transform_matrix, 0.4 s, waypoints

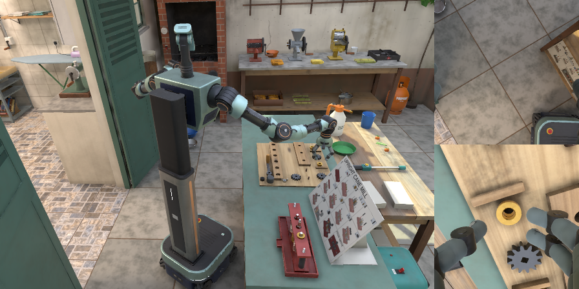R 484 -619 75, 0 0 -100, -30 95 1, 38, tips 0 -28 146, 12 27 147, -12 27 146. L 542 488 253, 44 0 -90, 0 -100 0, 126, tips 0 75 145, 12 -74 147, -12 -74 147. Base. Camera -1021 -1025 1100, 66 53 -53, 60 -80 -4
right matrix: -0.953 -0.303 -0.003 0.484 -0.303 0.953 0.004 -0.619 0.002 0.005 -1.000 0.075; gripper: 0.038; thumb: 0.000 -0.028 0.146; index: 0.012 0.027 0.147; middle: -0.012 0.027 0.146
left matrix: 0.898 0.000 0.439 0.542 0.000 -1.000 -0.002 0.488 0.439 0.002 -0.898 0.253; gripper: 0.126; thumb: 0.000 0.075 0.145; index: 0.012 -0.074 0.147; middle: -0.012 -0.074 0.147
base: 0.000 0.000 0.000

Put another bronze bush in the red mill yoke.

right matrix: -0.950 -0.312 -0.002 0.485 -0.312 0.950 -0.002 -0.617 0.003 -0.001 -1.000 0.034; gripper: 0.039
left matrix: 0.899 0.000 0.438 0.542 0.001 -1.000 -0.003 0.488 0.438 0.003 -0.899 0.253
